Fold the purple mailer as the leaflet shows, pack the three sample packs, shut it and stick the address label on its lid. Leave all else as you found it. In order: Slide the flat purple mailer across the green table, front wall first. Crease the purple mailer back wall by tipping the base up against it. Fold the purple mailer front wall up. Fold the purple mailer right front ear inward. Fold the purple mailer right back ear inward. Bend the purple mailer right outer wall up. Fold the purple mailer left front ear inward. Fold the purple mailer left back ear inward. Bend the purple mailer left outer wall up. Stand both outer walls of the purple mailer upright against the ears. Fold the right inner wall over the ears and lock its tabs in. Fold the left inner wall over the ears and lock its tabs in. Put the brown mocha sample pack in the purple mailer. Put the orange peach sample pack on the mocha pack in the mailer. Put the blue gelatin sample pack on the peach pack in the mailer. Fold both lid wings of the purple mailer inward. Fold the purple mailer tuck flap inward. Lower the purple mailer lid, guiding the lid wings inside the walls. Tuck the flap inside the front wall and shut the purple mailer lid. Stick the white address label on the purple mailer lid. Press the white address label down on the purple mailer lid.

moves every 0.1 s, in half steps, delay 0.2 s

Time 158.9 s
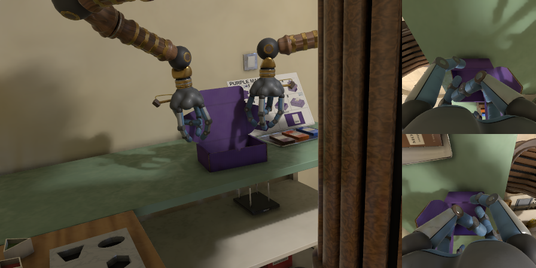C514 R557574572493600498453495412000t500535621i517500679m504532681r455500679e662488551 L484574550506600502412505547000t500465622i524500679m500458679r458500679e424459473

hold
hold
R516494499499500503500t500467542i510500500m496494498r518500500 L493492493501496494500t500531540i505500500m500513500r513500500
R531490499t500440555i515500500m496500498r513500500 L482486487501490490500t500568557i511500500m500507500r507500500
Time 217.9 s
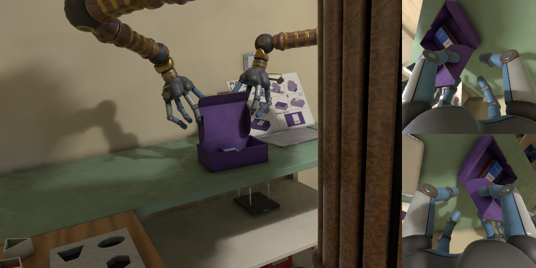C514 R542565593467592480407465489072t500454679i545498679m500545679r455500679e654491552 L486565576538592502417535456072t500546679i545502678m500455679r454500679e428466479

R507508470519492507500 L514508474520510506500
R507514460527490509500 L519512466527512509500
R512516456533490510500i502503501e556514480 L517514460531510511500e473490458
R513518458533492510500 L513516458533508510500e474486455
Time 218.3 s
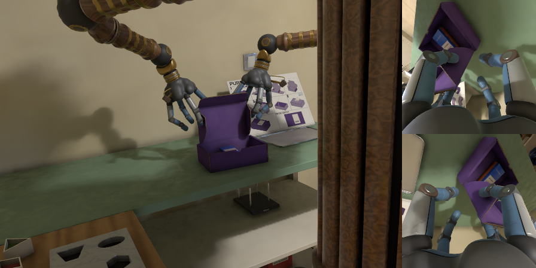C514 R542566589465593488409463480072t500454679i545501679m500545679r455500679e659492551 L488566573535593510414537465072t500546679i545499679m500455679r454500679e425466475

R516522461533492510500e526506488 L512522459534508512500i501498500e476490459
R512526464534492509500m502500500e548534471 L511526462534508512500e481500462
R513530468534492509500i501501500e545548466 L509530466534508512500i501499500
R513526472531492508500i500501500 L508526471531508511500m502500501e480552451
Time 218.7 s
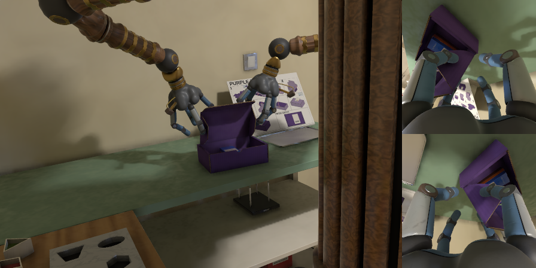C514 R545570582459591509413465465072t500454679i547502679m499546679r455500679e672494546 L490571565529591531409536481072t500546679i546499679m498454679r454500679e419462465

R510520479527494504500m503500500 L507520477525508510500e485572450
R505514485518496503500 L505514485517504508500i500499500m503500501e491568460
R507498496509496499500i499501500m503499500 L501508494509502503500e499544479
R514482503501498494500i499501499 Lm504501500e502520496
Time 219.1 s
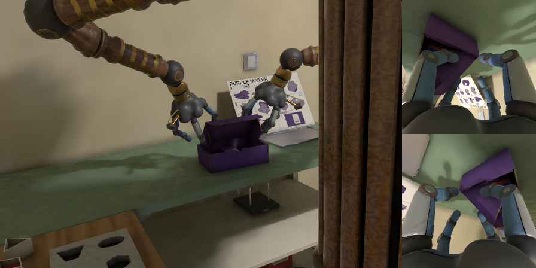C514 R547575577453585526417469453072t500454679i547501679m499546679r455500679e681502539 L491575560525584547405531494072t500546679i547499679m498454679r454500679e415470454

R522458512496498486500i499500499 Li499499500
R528440513493496481500i499498500m499500500 Li498499499m504501499
R518434505493488478500
R502440489495480474500 Lm504501499
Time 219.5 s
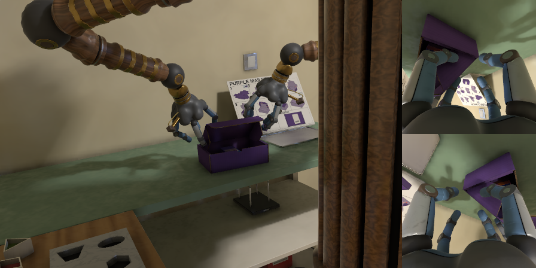C514 R550569579459587525417475451072t500454679i546502679m502546679r455500679e681498541 L491576560525583549405531495072t500546679i547500679m499454679r454500679e414476450

R488446477494476473500m499500500
R478450466494474473500 Li498499500
R472456461494474473500 L502500496
R469464458494472473500e415440533 Lm505502500
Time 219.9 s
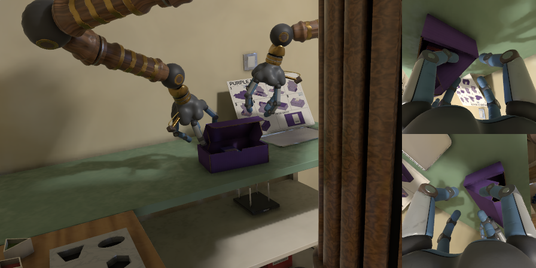C514 R550558576472595517421487440072t500454679i546500679m500546679r455500679e674481549 L491576560525583549405531495073t500546679i546500679m499453679r454500679e414476450

R464478454495470477500e415456526
R459488450494470480500e413472520
R455500445495470482500 Lm505503500
R454508446495470482500 Li499498500
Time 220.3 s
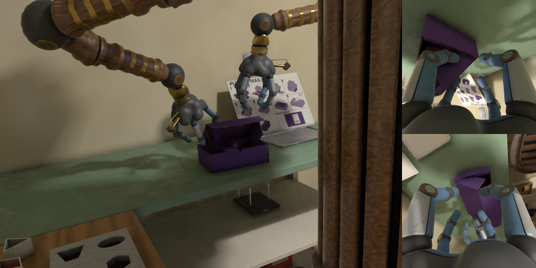C514 R543552566487599509435498424072t500454679i546500679m500546679r455500679e658469556 L491576560525583549405531494073t500546679i546500679m499453679r454500679e414476450

R463506457496476486500
R476504470496484491500 Lm505503499
R492502484498492497500 L503500498499500503500
R501500494500496500500 Lm506504499
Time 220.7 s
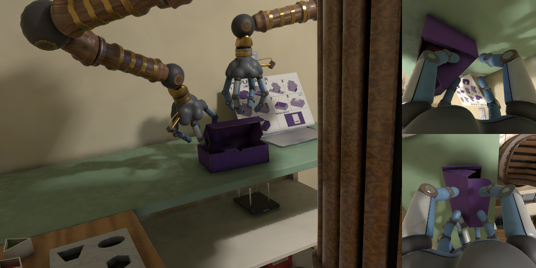C514 R534553556498600504451503413072t500454679i546500679m500546679r455500679e640466558 L491576560525583550405531494073t500546679i545500679m499453680r454500679e414476450

R504498500
R502498499500500500500 Lm506504499
hold
hold
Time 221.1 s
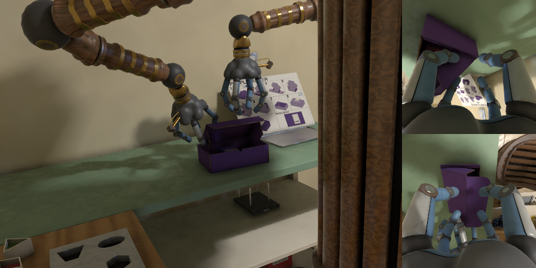C514 R534553555499600504453503412072t500454679i546500679m500546679r455500679e637467558 L491576560524584549405531494072t500546679i546501679m500454679r454500679e414476450

R504502495 Li500497500
R506510494504500502500 Li500497499m506503498
R507518488507502503500
R506524484508502502500e500504500 L502500499
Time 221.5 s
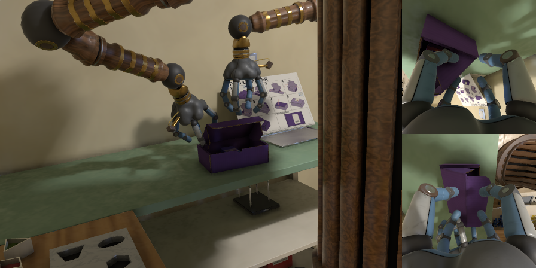C514 R533554555499600504453503412072t500454679i546500679m500546679r455500679e637467558 L491576560524583549405531494072t500546679i546500679m500454679r454500679e414476450

R506522487508500502500 L496496505m505503499
R505516490506500501500 L490490514i498498500
L482484531499502503500m503503500
R503502498501500502500 L479480545496504505500i499501501m498500501
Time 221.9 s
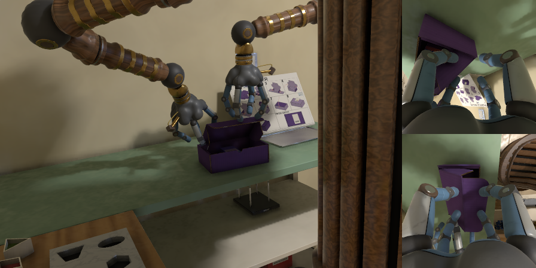C514 R534559552498600510453507412072t500454679i546500679m500546679r455500679e637468558 L490576561524584549405531494071t500546679i546498678m503455678r454500679e414476451

L489480553489512512500i500502500m496498501
L502482558483518518500m496497501e550422611
L518484562479522523500
L527488561480522525500
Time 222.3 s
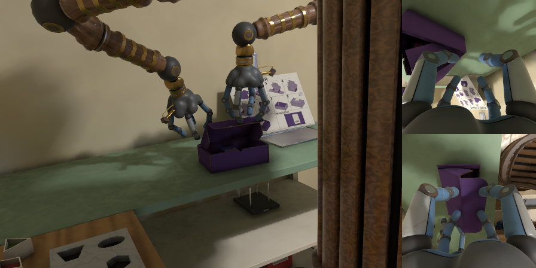C514 R534560552497599510452508412072t500454679i546500679m500546679r455500679e638468558 L486573569522587545404526497070t500546679i545499679m503456678r454500679e417466460

Ri500500499 L533492559479522523500
L537500554478524521500
L547510555478526517500
Ri501500500 L556520554478526514500e599534595
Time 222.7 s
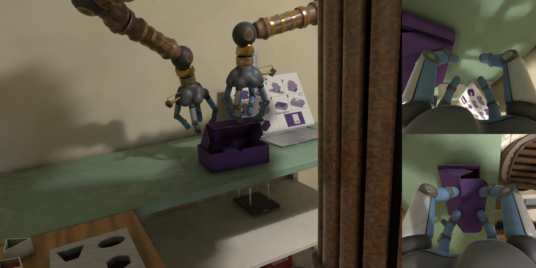C514 R534560552497599510452508412072t500454679i545500679m500545679r455500679e638468558 L492571584512596525401509513072t500546679i545500678m501454679r454500679e431456484

L565530549478526514500e609544589
L568536539480526513500e615552583
L564540526482522509500e605552563
L555540515486518504500e589552545
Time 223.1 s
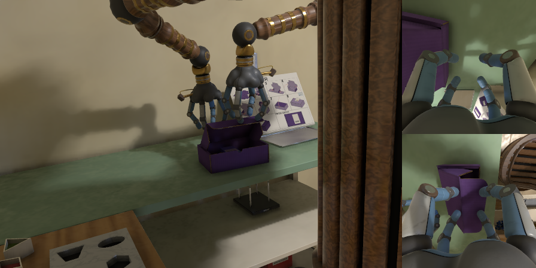C514 R534560552497599510453508412072t500454679i546500678m500545679r455500679e638469558 L504577595506600506405504532072t500546679i545500678m501454679r454500679e452462503

L550542504489514502500e577550534
L547542496491514501500e571546528
R499504498506500501500m501501501 L533530488494510502500e546534516
R500510500511500502500 L516518480e515522505
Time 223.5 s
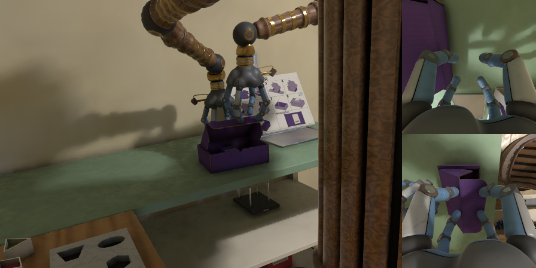C514 R534560552497599510453508412071t500454679i546500678m500545679r455500679e638468558 L516586597503600494410505544072t500546679i545500678m501454679r454500679e471472514

R502520499518500505500 L506510480500500500500e503508501
R499526498526500507500m500501500 L502502484e504504502
R500532500527500509500 L502498492e507508503
R500532500526500507500 Le506512501
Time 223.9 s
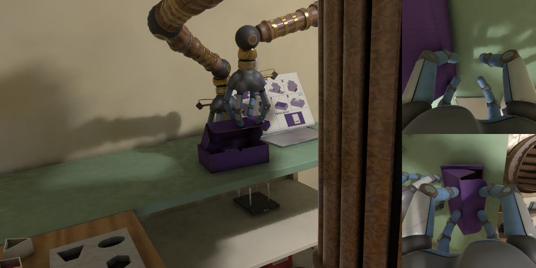C514 R534562553495598518452513413072t500454679i546500678m500546679r455500679e638469558 L519590594502600492412506547072t500546679i545500678m501454679r454500679e475475515

R499534503523500507500
R498532504520500506500
R498524504517500504500m499500500 L501498497
R498516501512500504500
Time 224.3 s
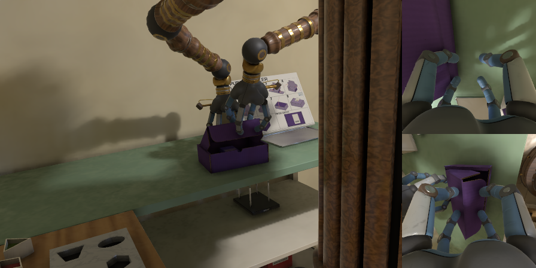C514 R534569554488592537451527417073t500454679i546500678m501547679r455500679e636472558 L520590594503600492412506547072t500546679i545500678m500454679r454500679e474475515

R500508500i500499501
R501502502503502501500i499499501 Li501500501
R501500502m498500501
R501500502502500499500
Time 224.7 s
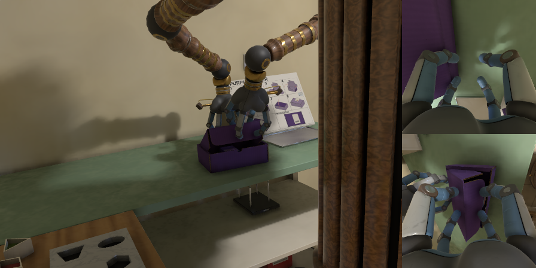C514 R534572554486589543451531419073t500454679i546501679m501546679r455500679e636475557 L519590594503600492412506547071t500546679i545500678m500455679r454500679e474475515

hold
Rm499499500
Li502500500
R500506500503500501500
R500514500506500501500 Lm501498500
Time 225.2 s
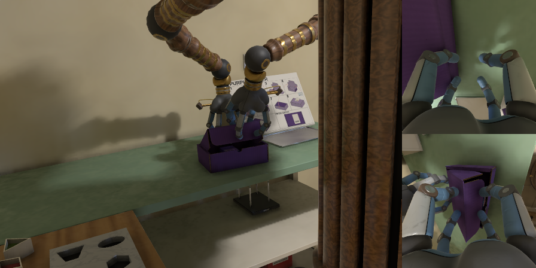C514 R534572554487589543451532419073t500454679i545500679m500546679r455500679e635475557 L519590594503600492412506547071t500546679i545500679m500455679r454500679e474475515

R502524499508500502500
R504532495509500503500i500499500r500501500
R503530491503500501500r500501500
R506526487496500498500
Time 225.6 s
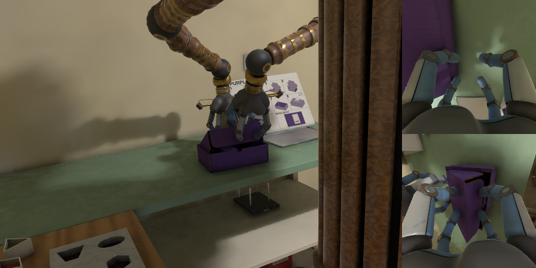C514 R534575554486588546450534420072t500454679i545500679m500546679r454499679e634478557 L520590594503600492412506547071t500546679i545500679m500455679r454500679e474475515

R505518490481500493500e503496501 Li502499501
R503510491469500489500t500501499i499498499m498498499r502503499
R503506493464500488500i500500499m500499499 Lm501498501
R505510492461500487500i500501500m501500500r503504500
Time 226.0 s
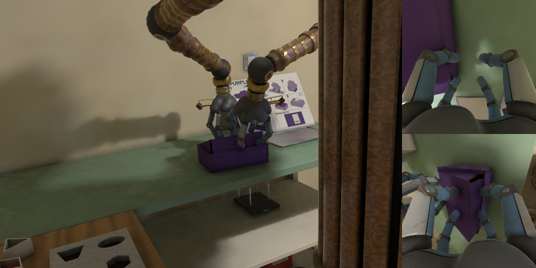C514 R535581552487589543451531419072t500454679i546500679m500546679r452498679e634480556 L520590594503600492412506547072t500546679i546500679m500454678r454500679e474475515

R501512494461500487500r504504499
R500514496462500489500 Li500500499m500501500
R501514497470498491500r504503499 Li499500500
R502510499480498494500 Li499500500
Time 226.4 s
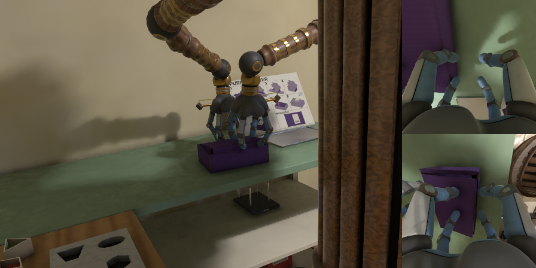C514 R535583550495598517453513413071t500455678i546500679m500545679r453499679e635480557 L520590593503600492412506547073t500546679i547500679m501453679r454500679e474475515

R501504497491500497500
R501500497t500499501r501501501
Rr500500501
R502500499500500500500
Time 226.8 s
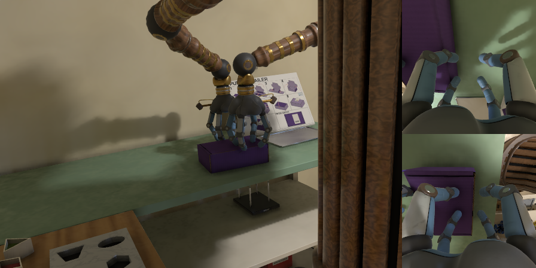C514 R535585550500600501454500411071t500455678i546500679m500546679r456502678e634482556 L519590594503600492412506547072t500546679i546500679m501454679r454500679e474475515

R502500499t500502500i497500500m500497500r502499500 Lt500497500i497500500m499503500r503500500
R501492497t500508500i492500500m500492500r507499500 L500492500t500491500i491500500m499509500r509500500
R501478494503498501500t500512500i488500500m500488500r512499500e495484503 L501484502t500494499i495500499m500505499r505500499
R500458493506494501500t500512500i487500500m500487500r512499500e502470506 L500472504t500491497i487500496m500513496r512500496
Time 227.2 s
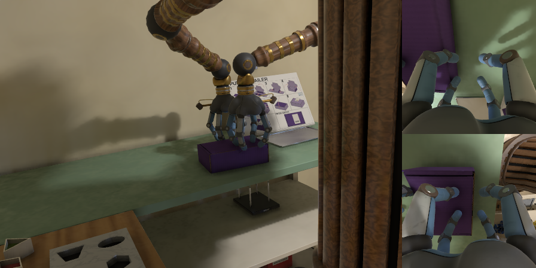C514 R535585549500600500453500411069t500456679i544500679m500544679r457501679e634482556 L519590593503600492412506547069t500544679i544500679m500455679r456500679e474475515

R501442490506490501500t500505499i494500498m500494498r506499498e502464506 L499464506t500498500i498500500m500502500r502500500
R510438494509486499500t500516493i476500489m500476489r523499489e509458506 L496458500501500502500t500497501i497500501m500503501r503500501
R522442498512482497500t500504500i496500500m500496500r503500500e513452506 L494458494504500502500i499500502m500501502r501500502
R543460511516476495500t500505498i492500497m500492497r507500497 L489466483506500501500t500491496i486500495m500513495r513500495
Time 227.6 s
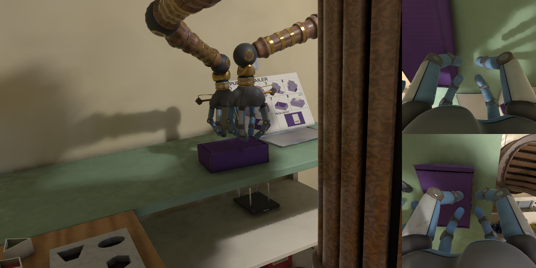C514 R536575548499600504458503409043t500468678i531500678m500531678r470500677e635476557 L519584595503600492412506547052t500536678i536500678m500464678r464500678e473472515

R564480526519472493500t500494503i509500505m500509505r491500505 L484472472507500503500t500499500i498500500m500502500r501500500
R582500535519472493500t500503499i496500499m500496499r503500499 L483478463507500503500r499500501
R593510540519472493500t500513494i482500491m500482491r517500491e571470495 L485478465507500500500
R596516543519472493500t500499501i501500501m500501501r498500501e568470492 L489484472504500500500
